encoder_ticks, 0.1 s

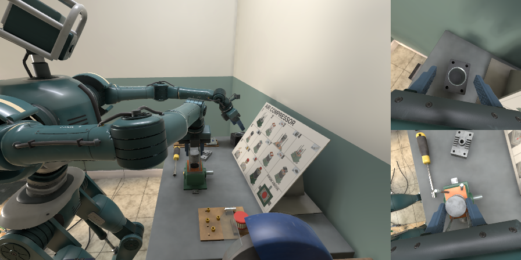R joints 95 15 -97 89 -78 64 -18, 459 67 132, 0 36 -93, 100 -1 0, 41. L joints 83 39 -85 53 -115 58 36, 713 386 113, 55 16 -82, 27 -96 -1, 78. Torso joints 392. Base. Camera 432 -598 497, 4 92 -38, 100 -5 -1
3134,2217,942,3058,1160,2775,1841,41,2996,2488,1077,2651,744,2706,2455,78,392,0,0,2048

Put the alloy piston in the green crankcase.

3134,2217,942,3058,1160,2775,1841,56,2997,2488,1077,2651,744,2706,2455,78,392,0,0,2048
